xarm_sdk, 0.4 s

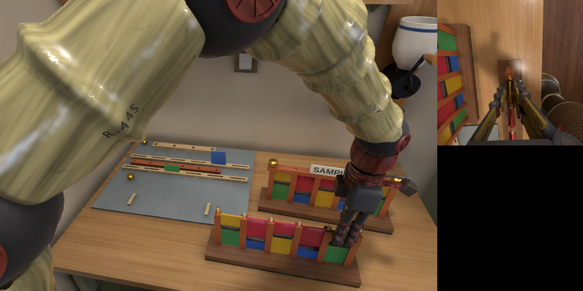R 601 -176 959, 0 0 -100, -87 -49 0, 16. Base. Camera 119 -228 1490, 61 55 -57, 66 -75 -2
arm.set_servo_cartesian([601.0, -176.1, 958.8, -180.0, -0.3, -61.0])
arm.set_gripper_position(103)
base.move(0.0, 0.0, 0.0)

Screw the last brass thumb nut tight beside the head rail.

arm.set_servo_cartesian([601.1, -173.1, 1013.8, -180.0, -0.4, -61.0])
arm.set_gripper_position(161)
